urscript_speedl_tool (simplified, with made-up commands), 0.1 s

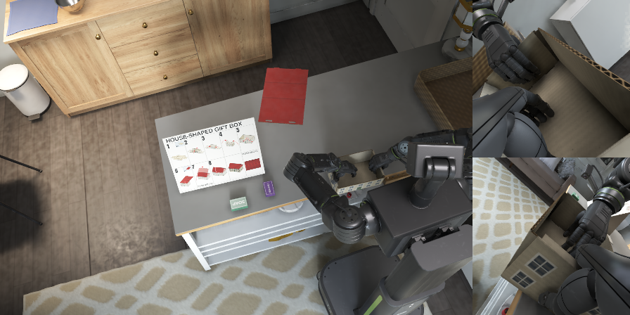R 446 1750 909, -4 100 0, -99 -4 -13, 3, tips 13 33 104, 17 48 105, 4 49 104, -10 51 101, -23 53 92. L 302 1763 893, -1 100 1, -97 0 -24, 60, tips 12 -3 104, 17 -75 105, 2 -77 105, -11 -75 102, -23 -78 91. Base. Camera 2518, -10 86 50, 99 12 0

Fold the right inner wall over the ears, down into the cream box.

right: speedl(in_tool([0.005, -0.004, 0.005, 0.00, 0.00, 0.00]), a=5)
right: rq_move(255)
right: set_thumb([0.000, 0.000, 0.000])
right: set_index([0.000, 0.000, 0.000])
right: set_middle([0.000, 0.000, 0.000])
right: set_ring([0.000, 0.000, 0.000])
right: set_little([0.000, 0.000, 0.000])
left: speedl(in_tool([0.000, 0.000, 0.000, 0.00, 0.00, 0.00]), a=5)
left: rq_move(112)
left: set_thumb([0.000, 0.000, 0.000])
left: set_index([0.000, 0.000, 0.000])
left: set_middle([0.000, 0.000, 0.000])
left: set_ring([0.000, 0.000, 0.000])
left: set_little([0.000, 0.000, 0.000])
set_base([0.000, 0.000, 0.00])
